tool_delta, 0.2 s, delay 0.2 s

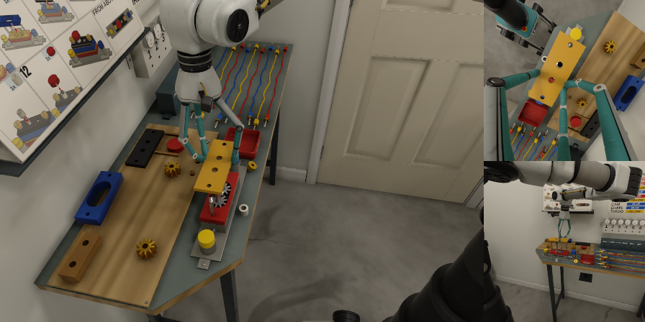R -92 516 516, -1 99 -12, -97 2 23, 37, tips 0 -62 199, 6 1 199, -7 1 199. Base. Camera 663, -2 72 69, 100 3 0

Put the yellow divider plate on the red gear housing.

R499500509501501500498t500527499i489482492m511481492 B500500500
